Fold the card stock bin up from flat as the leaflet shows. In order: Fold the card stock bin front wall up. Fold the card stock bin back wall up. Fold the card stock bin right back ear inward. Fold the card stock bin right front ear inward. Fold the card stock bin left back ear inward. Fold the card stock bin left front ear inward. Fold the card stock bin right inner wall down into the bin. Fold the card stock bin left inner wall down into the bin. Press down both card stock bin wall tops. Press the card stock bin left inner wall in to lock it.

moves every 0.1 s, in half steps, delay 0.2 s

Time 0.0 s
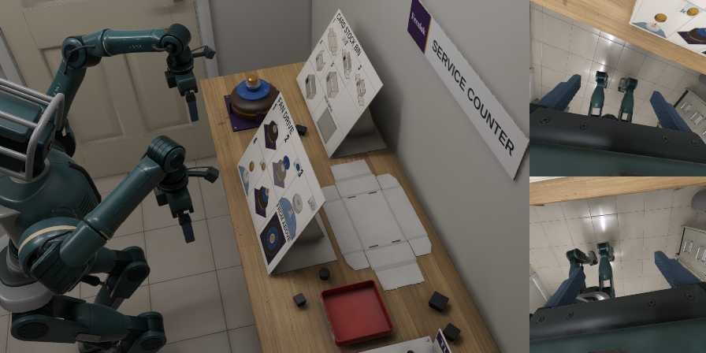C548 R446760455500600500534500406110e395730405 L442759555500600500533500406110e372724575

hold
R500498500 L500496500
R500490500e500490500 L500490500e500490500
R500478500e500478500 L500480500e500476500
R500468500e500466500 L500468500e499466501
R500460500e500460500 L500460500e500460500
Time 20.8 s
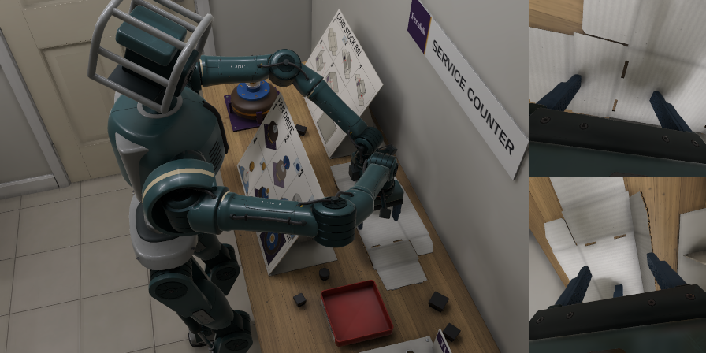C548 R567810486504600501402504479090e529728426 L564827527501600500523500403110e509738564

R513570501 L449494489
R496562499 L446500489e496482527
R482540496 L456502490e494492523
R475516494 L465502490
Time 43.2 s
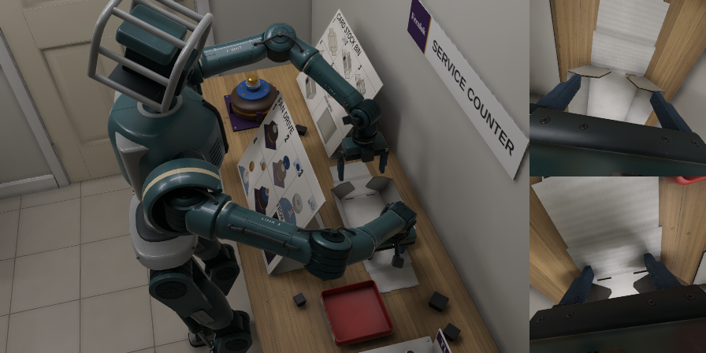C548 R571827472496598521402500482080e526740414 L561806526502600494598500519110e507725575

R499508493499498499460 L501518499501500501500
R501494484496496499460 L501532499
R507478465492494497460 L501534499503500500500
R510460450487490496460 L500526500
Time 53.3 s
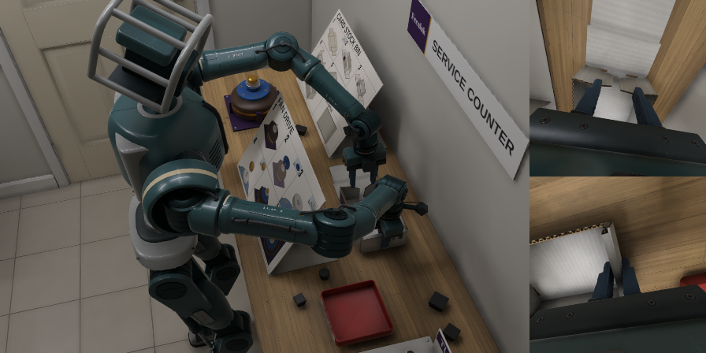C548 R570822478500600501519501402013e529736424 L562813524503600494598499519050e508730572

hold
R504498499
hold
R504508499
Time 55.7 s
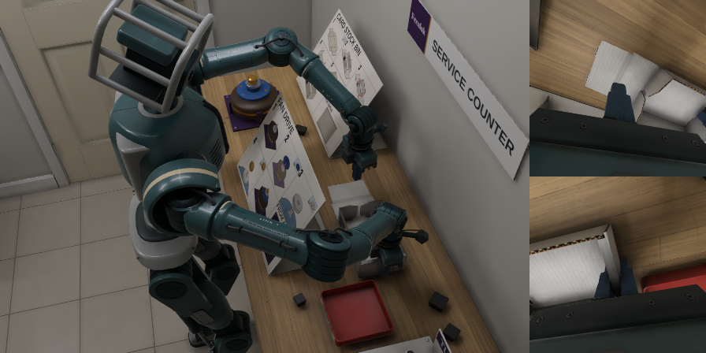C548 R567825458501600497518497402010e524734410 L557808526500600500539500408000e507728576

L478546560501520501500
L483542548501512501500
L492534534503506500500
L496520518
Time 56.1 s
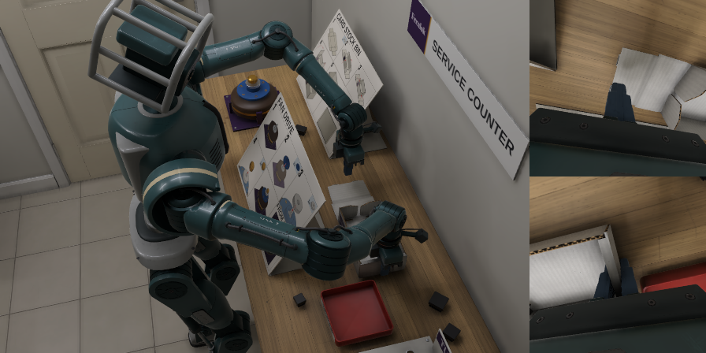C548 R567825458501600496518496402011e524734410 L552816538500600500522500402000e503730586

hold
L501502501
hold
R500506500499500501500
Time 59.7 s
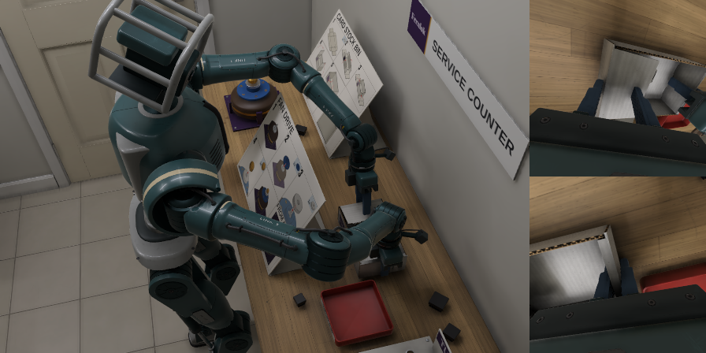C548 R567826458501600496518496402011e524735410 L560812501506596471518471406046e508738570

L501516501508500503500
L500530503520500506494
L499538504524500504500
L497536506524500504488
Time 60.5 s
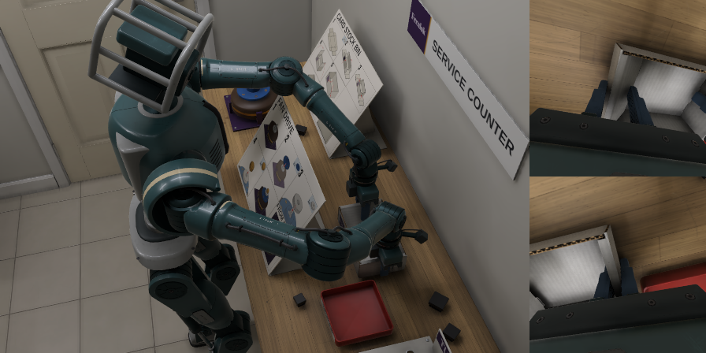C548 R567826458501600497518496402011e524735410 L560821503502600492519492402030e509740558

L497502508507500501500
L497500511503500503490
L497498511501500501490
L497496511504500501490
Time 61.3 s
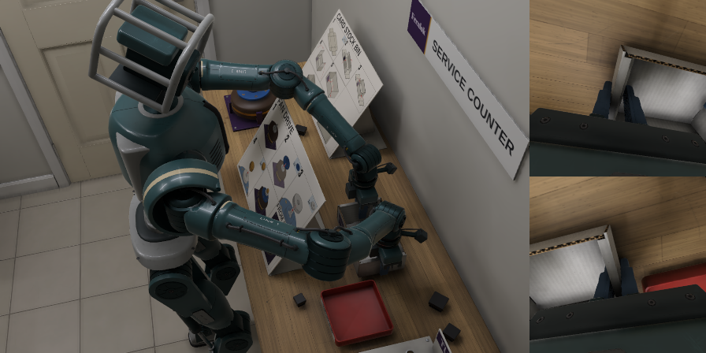C548 R567826458501600497518497402011e524735410 L559822505501600499519499402020e509740555

hold
hold
L501494504
L500490503
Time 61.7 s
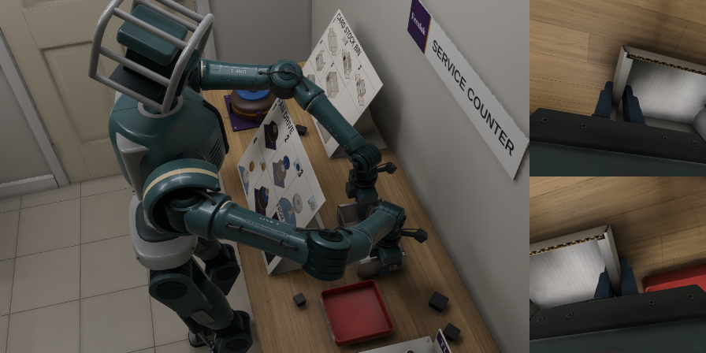C548 R567826458501600497518497402011e524735410 L559822505500600499519499402017e509740555

L501492501501500501490
L501494501500500500494
hold
hold
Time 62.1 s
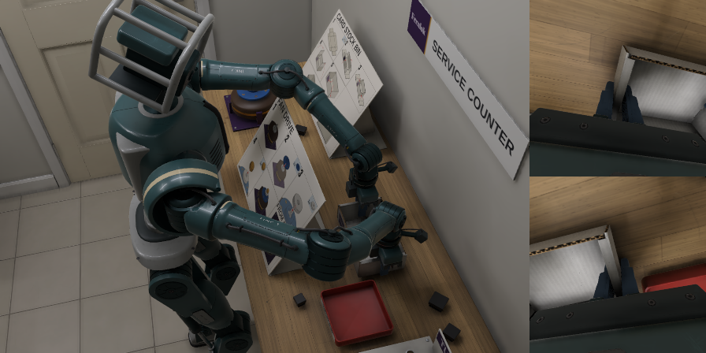C548 R567826458501600497518497402011e524735410 L559821505500600500519500402013e509740555

hold
hold
R499504496501500501500 L500510500
R499504496506500503500 L500522500
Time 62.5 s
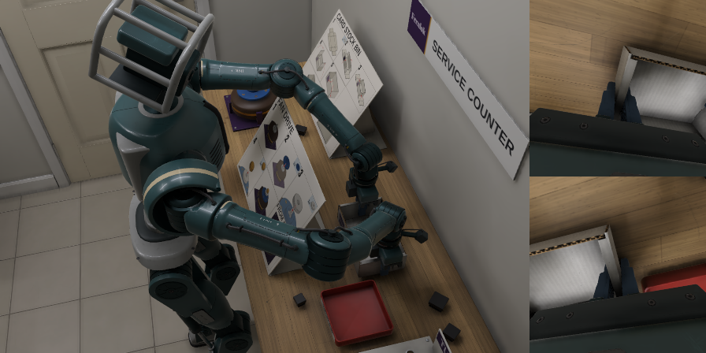C548 R567826458501600497518497402012e524735410 L559821506500600500519500402010e509740555

L501526501
R501502496500500500516 L500526503500500500516
L499524501
L499516501
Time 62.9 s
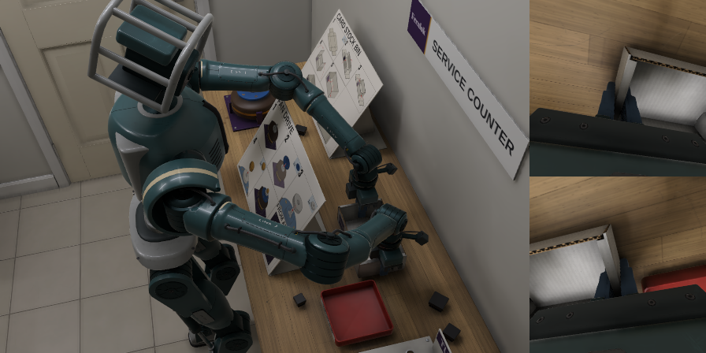C548 R567826458500600500518500402015e523735409 L559824506500600500519500402012e509742554

R500498500
R499494501 L499494501
R500466500497500500500 L500466500503500500500
R500436500494500500500 L501438499504500501500
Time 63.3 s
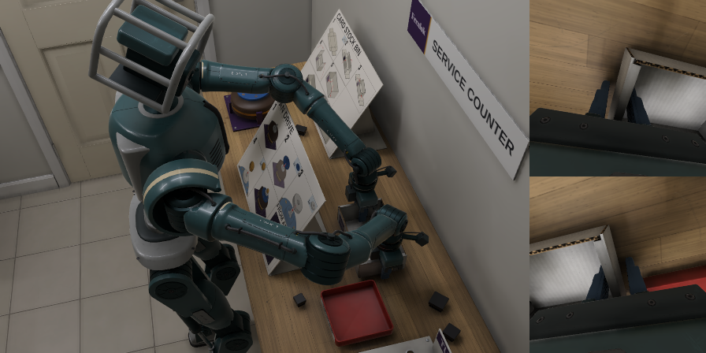C548 R567826458500600500518500402026e523735408 L559826506500600500519500402027e509743554

R500424503490500499500e501454504 L500424497511500503500
R499430504486500497500 L500428497514500503500
R500456503490500499500 L500456497511500503500
hold
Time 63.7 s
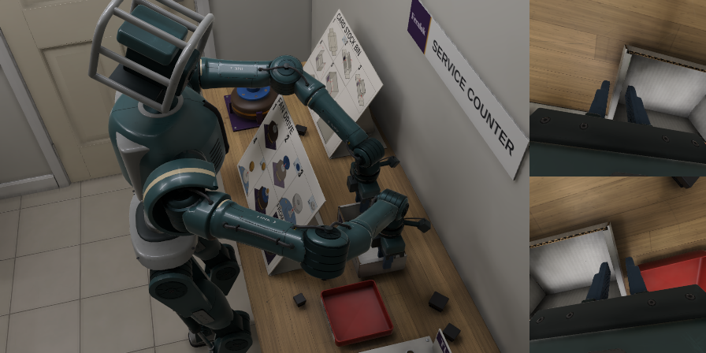C548 R567813458501600495518494402026e523729408 L559813505499600506519506402027e509736554

hold
R500500500500500500474 L500502500500500500474
hold
hold
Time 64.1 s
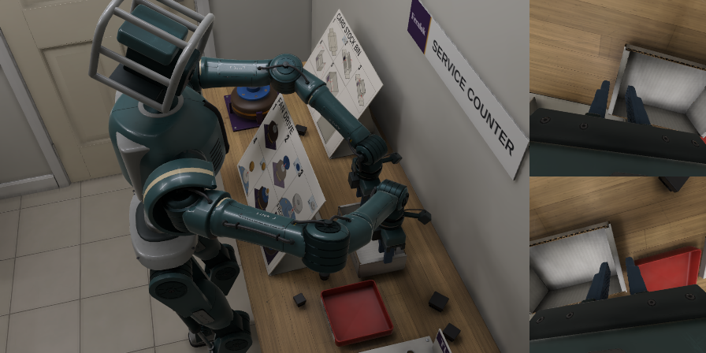C548 R567809458502600492518492402025e523725409 L559809505498600509519509402027e509733551

hold
hold
hold
R500504500 L500502500
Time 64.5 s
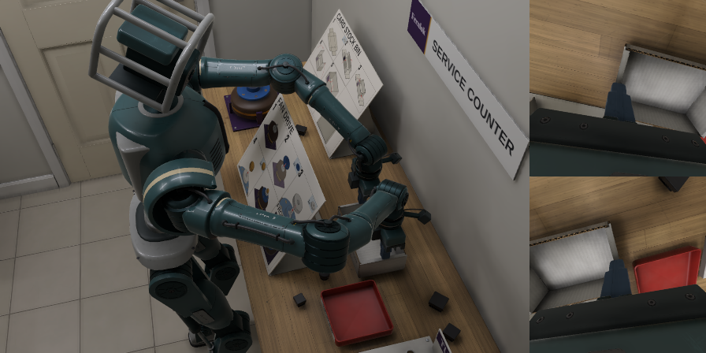C548 R567809458502600492518491402000e523725409 L559809505498600509519509402000e509733551

R500514500 L500512500
R500524500 L500524500
R500526500 L500526500
R500528500 L500532500
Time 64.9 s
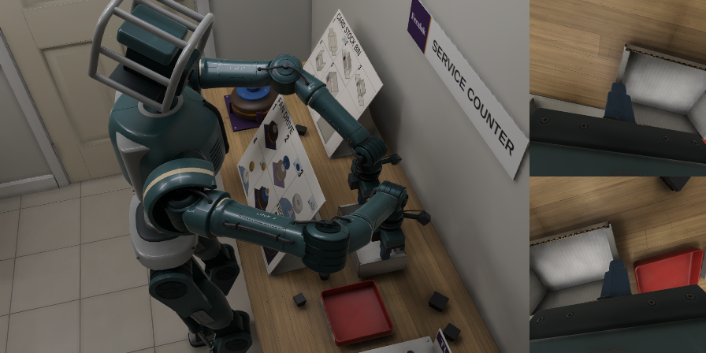C548 R567811458502600492518492402000e524727409 L559811505499600509519509402000e509734551

R501532499 L500536500
R500534497 L500538500
R500534497 L500540500
hold
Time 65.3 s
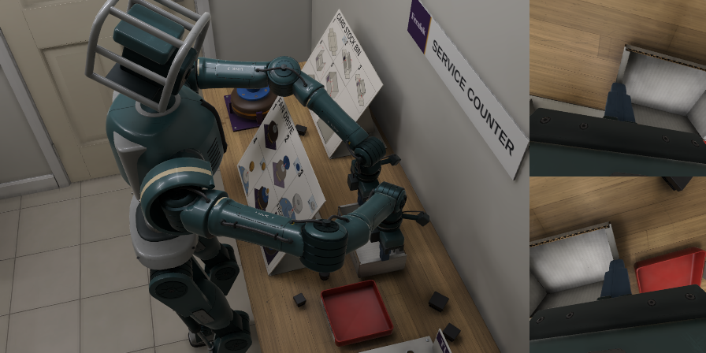C548 R567812459503600492518491402000e524727410 L559811505499600509519509402000e509735550

hold
R500514497 L500518500
R500494497500500503540 L500498500499500501540
R501474493503500503540 L499480504497500500540
R501456487504500501540e496490487 L497458511493500499540e500464528
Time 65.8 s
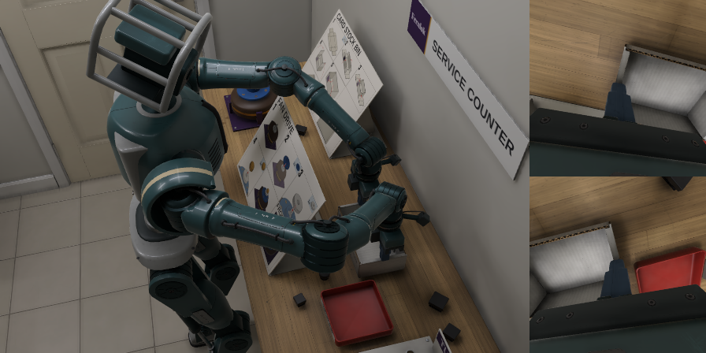C548 R567811458502600491518491402001e524727409 L559811505498600509519509402000e509734551

R503434477507500501540e480470469 L494434523490500499540
R506422472510500501540 L494422531490500499540
R506432475510500501540 L494432528493500499540
R503454480507500501540 L496452518494500500540
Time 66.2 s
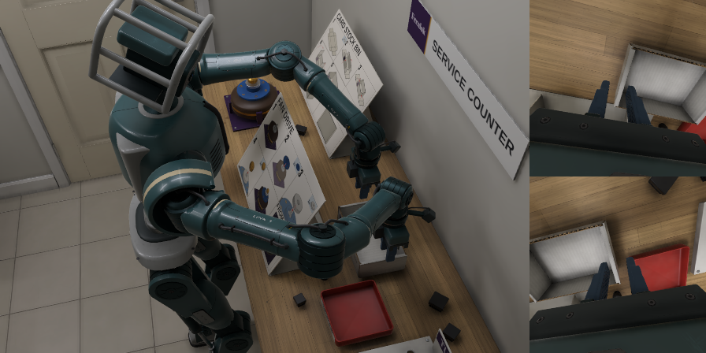C548 R568800455501600496518496402032e521723405 L558800509499600504519504402032e509727558

R503478489504500501534 L499476510497500500535
hold
hold
R500500500
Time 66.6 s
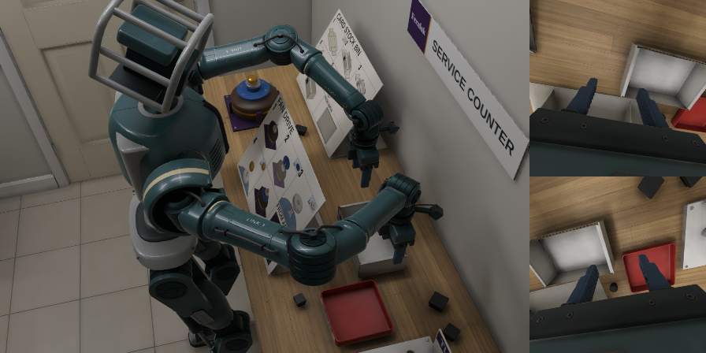C548 R568792451500600501518501402068e517720399 L557791512500600500519500402068e508720566

R500500500
hold
R500500500
R497500500 L497500500
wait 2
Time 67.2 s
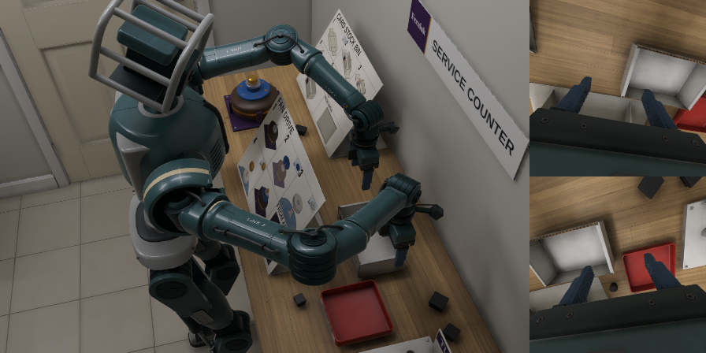C548 R568792451500600500518500402080e517720399 L558792512500600500519500402080e508720566

hold
L501506499500498500460
L503514494501500501460
L503524489504500501460
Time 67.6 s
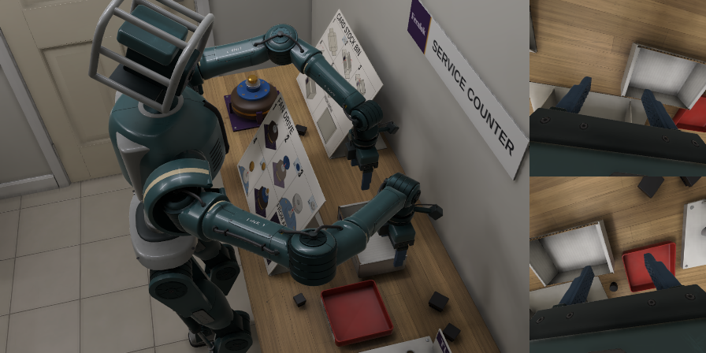C548 R568792451500600500518500402080e517720399 L557792512500600500519500402080e508720566

L501530484504500501460
L503532483506500500460
L504534484506500500460
L503534486504500501460
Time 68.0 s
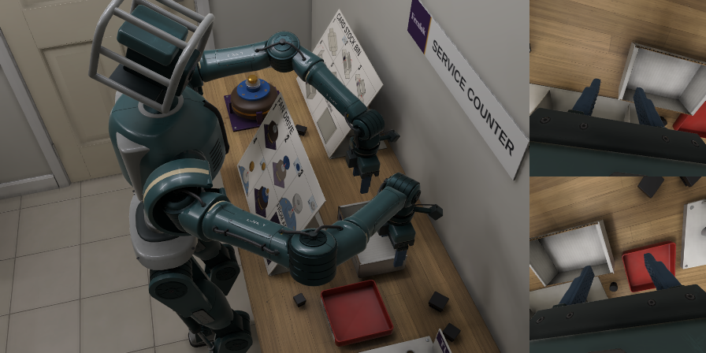C548 R568792451500600500518500402080e517720399 L558798509499600504519504402045e509724561

L501534487504500501464
L501534487
L503530489503500500500
L503524494503500500500
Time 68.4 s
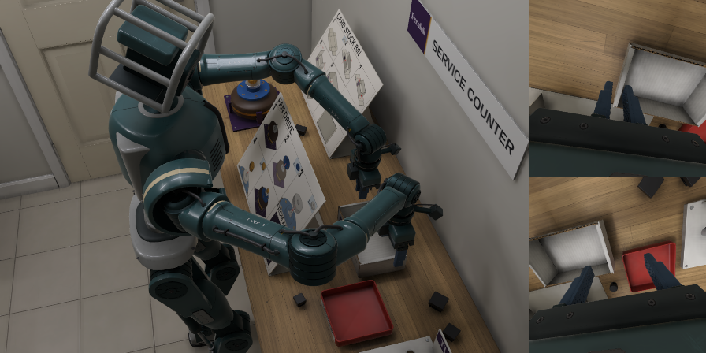C548 R568792451500600500518500402080e517720399 L558804507498600507519507402013e509728556

L501516496
L500508497501500499500
hold
hold
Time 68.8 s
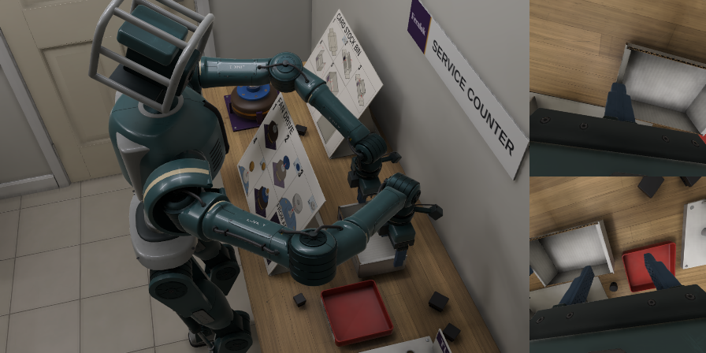C548 R568792451500600500518500402080e517720399 L559809505498600508519509402000e510732552

hold
hold
hold
L500500500500500500526
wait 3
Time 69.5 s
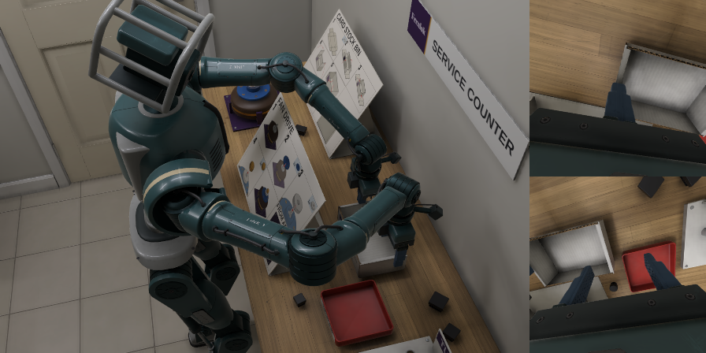C548 R568792451500600500518500402080e517720399 L559809505499600509519509402000e509732552

hold
hold
L500516500496500499500
L500544503489500497500
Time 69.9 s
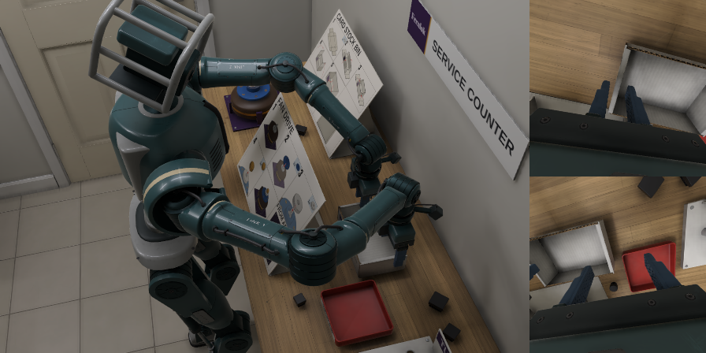C548 R568792451500600500518500402080e517720399 L559809505499600509519509402026e509732552

L499562504487500499500
L500564503490500499500
L500548500
L500526500
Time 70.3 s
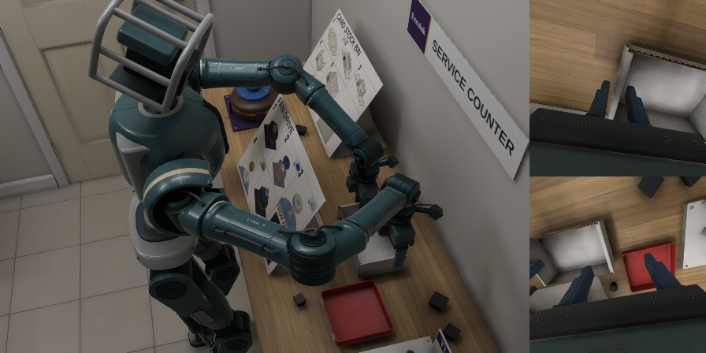C548 R568792451500600500518500402080e517720399 L559817506499600503519503402026e509737555

hold
hold
L500500500500500500481
hold
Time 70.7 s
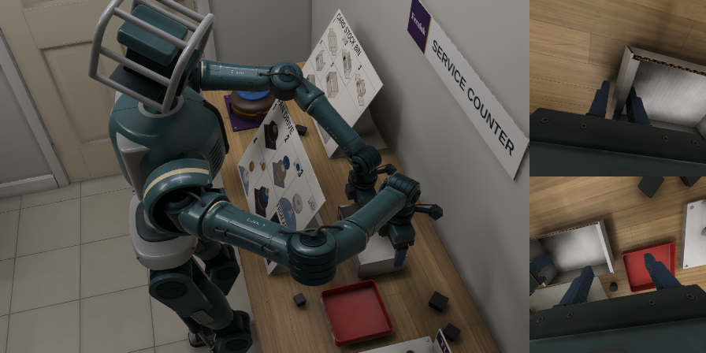C548 R568792451500600500518500402080e517720399 L559824506500600501519501402026e509741554

hold
hold
hold
hold
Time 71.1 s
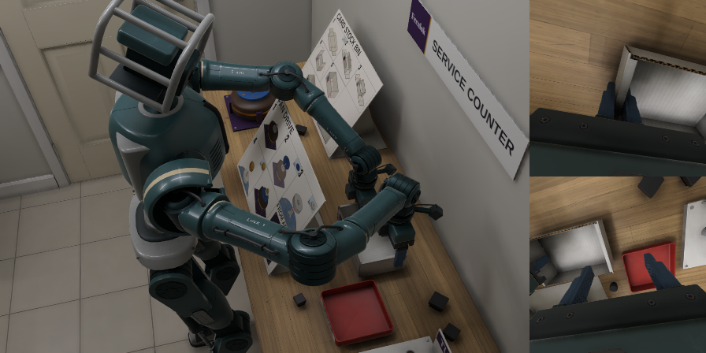C548 R568792451500600500518500402080e517720399 L559824506500600500519500402010e509741554

L500508500500500500497
L500514500
L500518500
L500524500
L500524500500500500504
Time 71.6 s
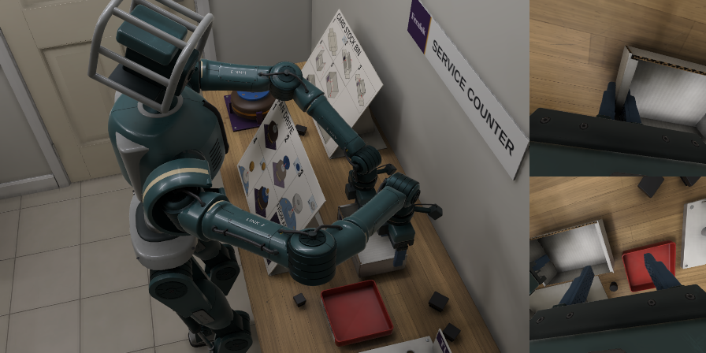C548 R568792451500600500518500402080e517720399 L559824506500600500519500402009e509741554

L500522500499500501516
L499520499499500501500
hold
hold
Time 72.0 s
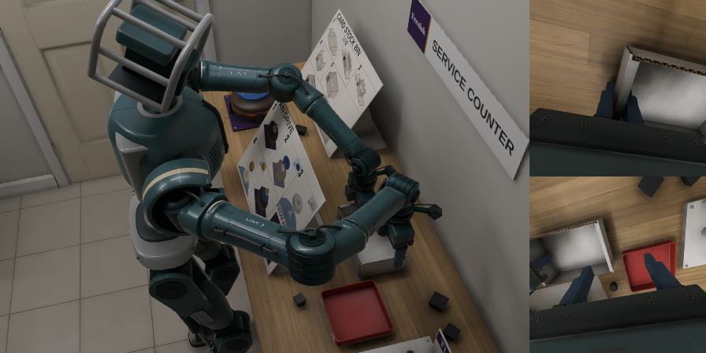C548 R568792451500600500518500402080e517720399 L559826506500600501519501402018e509743554

R500498500 L501492501
L501464501501500501500
L499432501504500501500
L500420500510500501500
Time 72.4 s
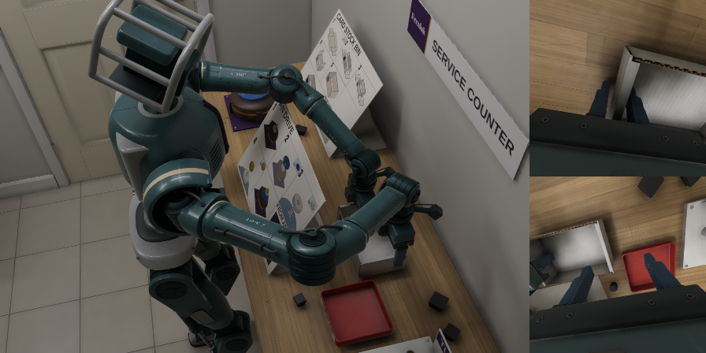C548 R568792451500600500518500402080e517720399 L559826506500600500519500402026e509743554

L500428497514500503500
L501458496511500503500
L501486499
hold
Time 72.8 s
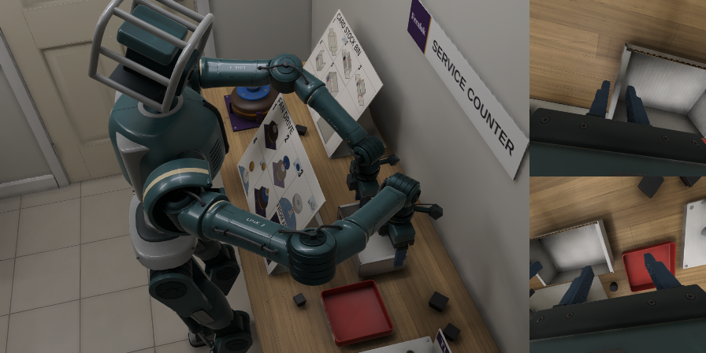C548 R568792451500600500518500402080e517720399 L559811505499600507519507402026e510734553

L499500501500500500474
hold
hold
hold
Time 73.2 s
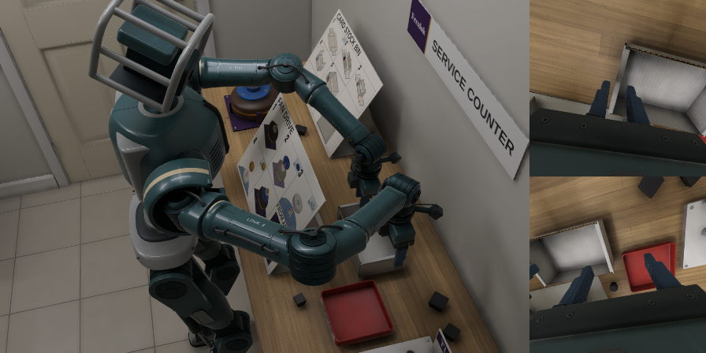C548 R568792451500600500518500402080e517720399 L559809505498600509519509402025e509733552

hold
hold
L501502499
L501514499
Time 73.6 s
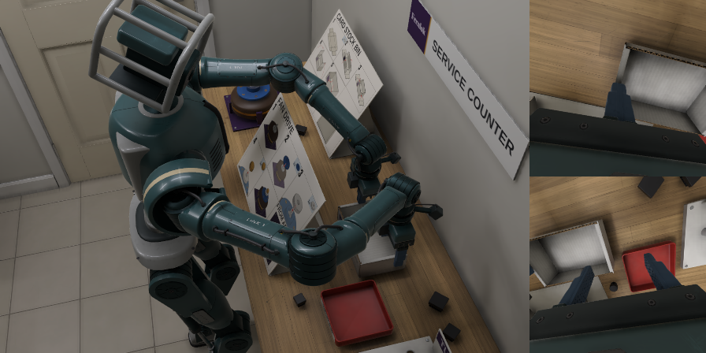C548 R568792451500600500518500402080e517720399 L559809505498600509519509402000e510733552

L500524500
L500526500
L499528501
L499532501
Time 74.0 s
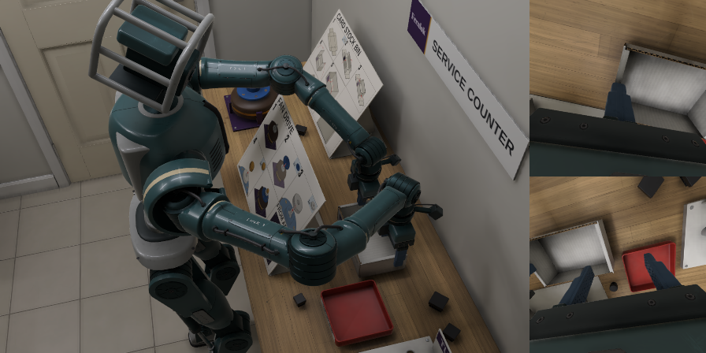C548 R568792451500600500518500402080e517720399 L559811505498600509519509402000e509734551

L499534501
hold
hold
hold
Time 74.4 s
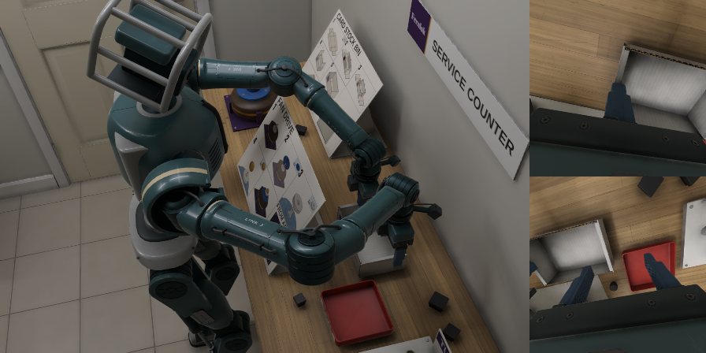C548 R567791451500600500518500402080e517720399 L559812505499600509519509402000e509735551

L499514504
L499492504499500501540
Re501500501 L499474507497500500540e501472518
L497456511494500500540
L494434523492500497540
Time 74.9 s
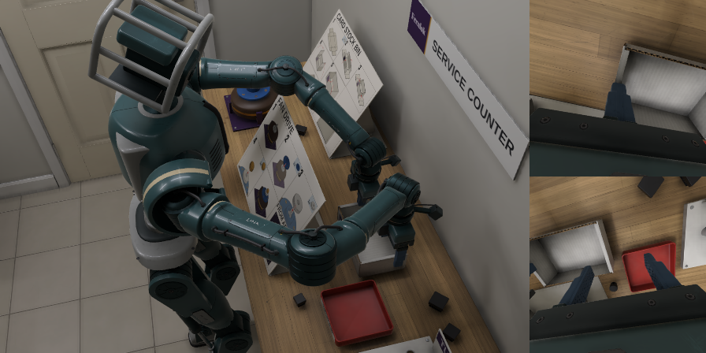C548 R568792451500600500518500402080e517720399 L559811505498600509519509402002e509734552

L493422530489500497540
L494432528490500499540
L496452518494500500540
L497476508497500500533
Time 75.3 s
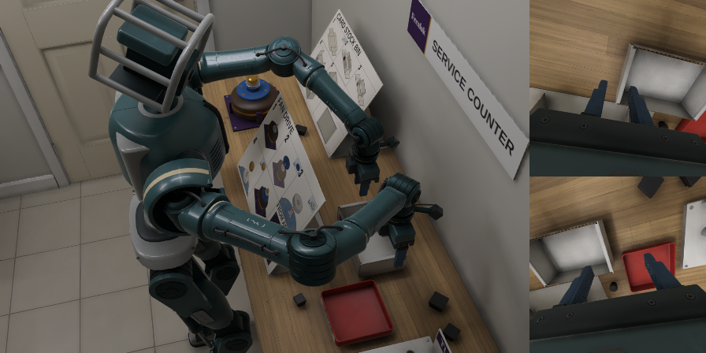C548 R568792451500600500518500402080e517720399 L558796511500600502519502402043e508722565

hold
hold
hold
hold
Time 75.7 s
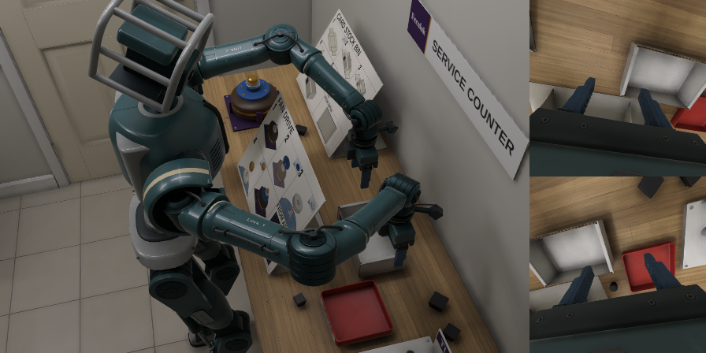C548 R568792451500600500518500402080e517720399 L557792512500600500519500402074e508720567

hold
hold
hold
hold
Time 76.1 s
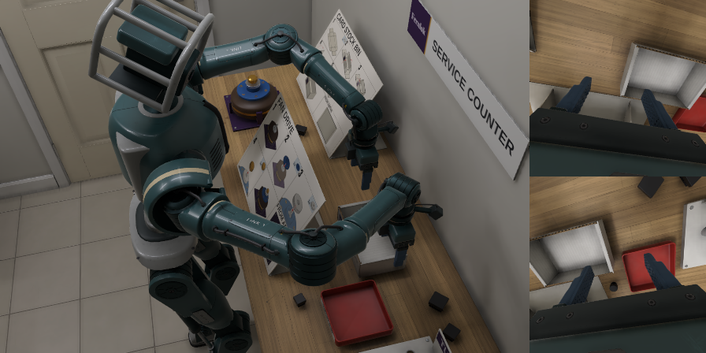C548 R568792451500600500518500402080e517720399 L557792512500600500519500402080e508721567

hold
hold
hold
hold
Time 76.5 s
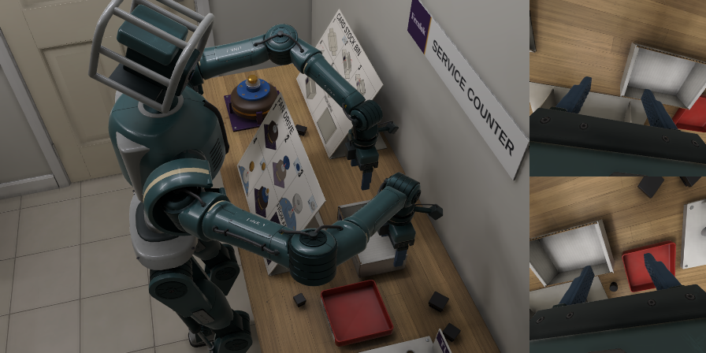C548 R568792451500600500518500402080e517720399 L557792512500600500519500402080e508721567

done
